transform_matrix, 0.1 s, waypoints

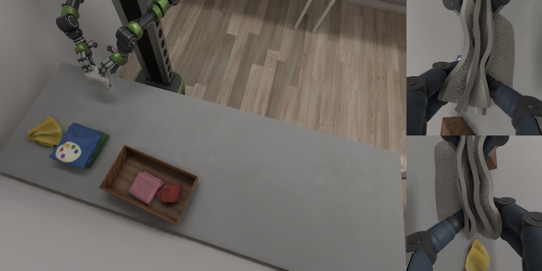R 405 -48 980, 78 53 -33, 39 0 92, 8, tips 0 -9 147, 12 15 149, -12 17 148. L 406 38 981, 78 -53 -32, -38 0 -92, 8, tips 0 9 147, 12 -15 148, -12 -16 147. Base. Camera 894 734 1835, -33 -9 -94, -28 96 1
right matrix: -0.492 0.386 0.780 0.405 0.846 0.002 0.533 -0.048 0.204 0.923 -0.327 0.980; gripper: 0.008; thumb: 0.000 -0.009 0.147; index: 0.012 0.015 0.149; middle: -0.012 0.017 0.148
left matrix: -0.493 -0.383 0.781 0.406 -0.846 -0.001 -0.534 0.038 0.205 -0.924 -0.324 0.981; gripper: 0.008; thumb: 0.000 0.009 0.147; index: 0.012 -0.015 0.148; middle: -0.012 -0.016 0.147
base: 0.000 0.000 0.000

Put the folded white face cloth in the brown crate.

right matrix: -0.491 0.390 0.779 0.429 0.846 0.000 0.533 -0.048 0.207 0.921 -0.330 0.996; gripper: 0.000; thumb: 0.000 0.000 0.143; index: 0.012 0.005 0.145; middle: -0.012 0.009 0.145
left matrix: -0.483 -0.395 0.782 0.431 -0.851 -0.001 -0.526 0.039 0.208 -0.919 -0.335 0.997; gripper: 0.000; thumb: 0.000 -0.001 0.143; index: 0.012 -0.005 0.145; middle: -0.012 -0.011 0.145
